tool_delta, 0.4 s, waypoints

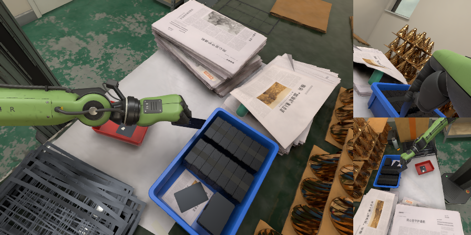R 54 422 253, 59 80 12, 80 -60 4, 0, tips 7 52 118, 19 41 120, 6 45 63, -10 43 56. Camera 1312, 6 86 51, 100 -7 0

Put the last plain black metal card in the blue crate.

R343498495514469539500t509505498i501495497m500500500r500499501
